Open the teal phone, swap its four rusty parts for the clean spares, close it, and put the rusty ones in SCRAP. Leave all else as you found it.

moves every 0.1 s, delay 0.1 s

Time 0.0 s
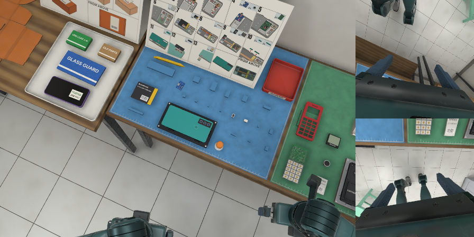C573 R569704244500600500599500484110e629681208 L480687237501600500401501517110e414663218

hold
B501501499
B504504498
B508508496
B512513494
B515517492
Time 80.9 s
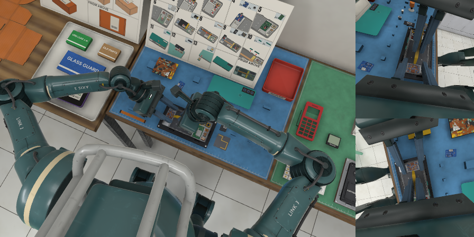C573 R503726319468594514541500591007e584683271 L496731323570564468459500409036e385688324

R498504501
R497505501
R497505501501500501500
R498506501502499504500
R498506501503499506500
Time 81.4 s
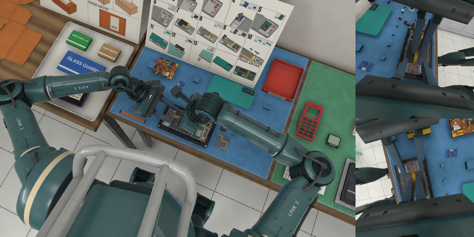C573 R502727319467593515541499591007e584684271 L496731323570564469459500409036e385688324

R499506500503500506500
R499505500503500506500
R498505500502500506500
R498503501
R497501501
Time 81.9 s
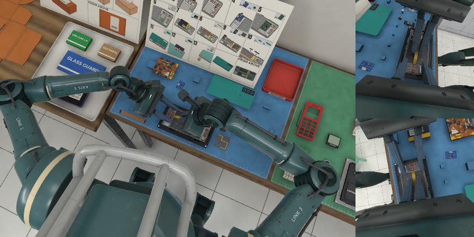C573 R503728319456587520541499591007e588689265 L496731323570564468459500409036e385688324

R497500501
R497498501
R497497501501500501500
R497496501
hold
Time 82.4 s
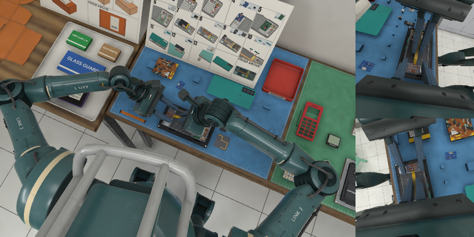C573 R502727320455587520541500591007e588688265 L496731323570564468459500409036e385688324

hold
hold
hold
hold
L500500500500500500490
hold
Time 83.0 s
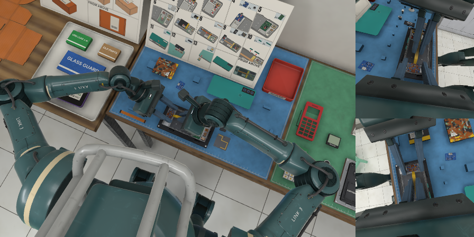C573 R502727319455587521541499591007e588688265 L496731323570564468459500409036e385688324

hold
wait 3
R501499500
R506497498
R511495495
R512495494
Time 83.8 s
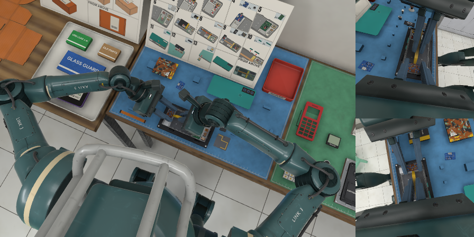C573 R503726319455587521541499591007e589688265 L496731323570564468459500409029e385688324

R510494495
R506496497 L500497500
L500494500
L500492500
L500493500
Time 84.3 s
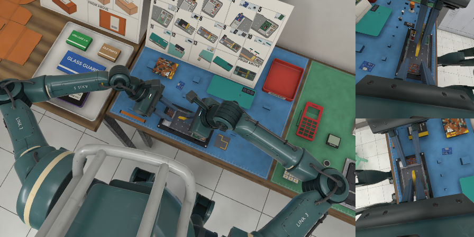C573 R507724317455587521541499591007e592687261 L496730323570564468459500409029e385687324

R500500500 L500495500
hold
hold
hold
R503498498499500498500 L498498506501500501500
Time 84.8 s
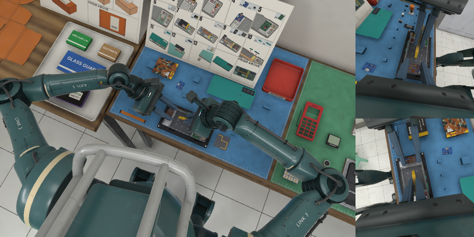C573 R507724317455587520541499591007e592687261 L496728323570564468459500409029e385687324

R506495496498500496500 L497496514501500503500
R510495492496500492500 L494497529502500505500
R514496488494500488500 L491499542503500507500
R516496485493500485500 L488500550504500508500
R517495483493500484500e499479507 L488500552505500509500
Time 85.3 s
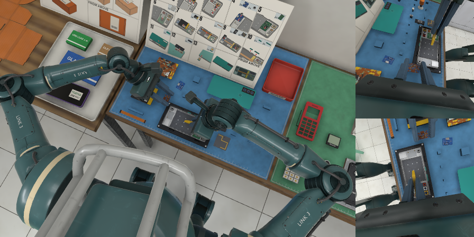C573 R512722314466593516541500591007e592682263 L493727335565570471459499409029e387685326

R517496483493500484500e497479508 L489500552504500509500
R518496484492500485500 L489501550504500509500
R516497485492499486500 L491501542504500508500
R514497486493499486500 L493501532503500506500
R512498488495500488500 L495503521502500504500
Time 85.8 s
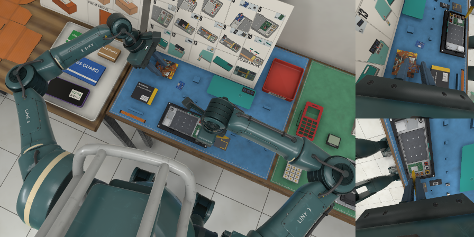C573 R521720305494600502540500591007e590673267 L487727362552582476459499409029e397682332

R509500491496500491500 L498506510
R505504494498500495500 L500505504
R502508498499500498500
R501507499
hold
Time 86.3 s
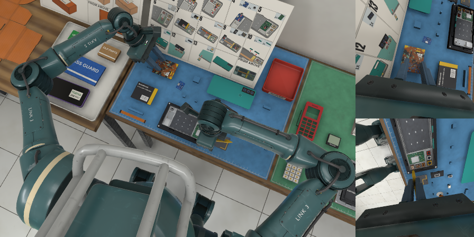C573 R526721300509600496540500592007e588670269 L485729368549584477459499409029e401682333

hold
hold
hold
L500505500501499500500
L500509500
L500509500500499500500
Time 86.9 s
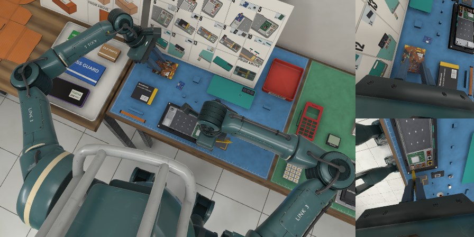C573 R526722300509600496540500592007e588671269 L485730368550584478460500409029e400682333

L500507500
hold
hold
hold
L500500500500499500507
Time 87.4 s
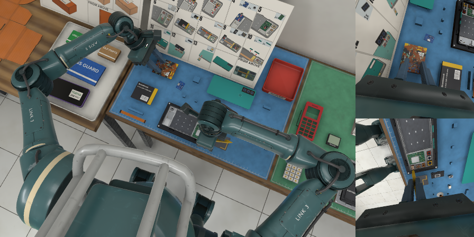C573 R526722300509600496540500592007e588671269 L485733368550584478460500408029e400683333

hold
hold
hold
hold
hold
L501495500
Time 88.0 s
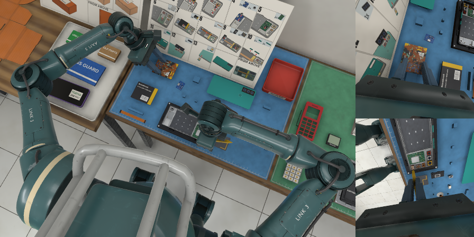C573 R526722300509600496540500592007e588671269 L485733368550584479461500408036e400683333

L501486499
L504483496501502503500
L508490491503503507500e509489505
L514498487505504510500e515487507
L517501483506505512500e520488508
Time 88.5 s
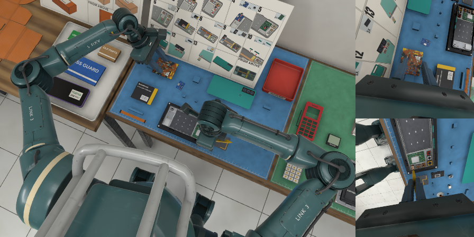C573 R526722300509600496540500592007e588671269 L488727366543588480458500409036e402680334

L519501482507505514500e525490508
L520501482508505514500
L519501482508505514500
L517501483507504512500
L514504486506504509500
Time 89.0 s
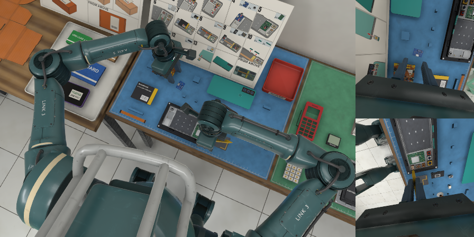C573 R526722300509600496540500592007e588671269 L499728356518598490450500414036e416674338

L510508490504503507500
L506510494502502505500
L502511498
L500509500
L500505500
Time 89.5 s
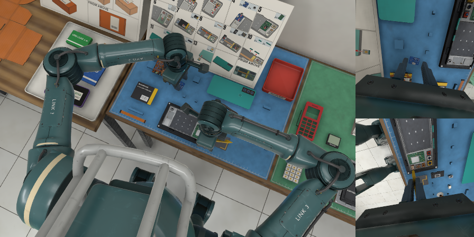C573 R526722300509600496540500592007e588671269 L503733352508600494446499416036e425673339

hold
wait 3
L500501500
L500504501
L500506501
L500505500
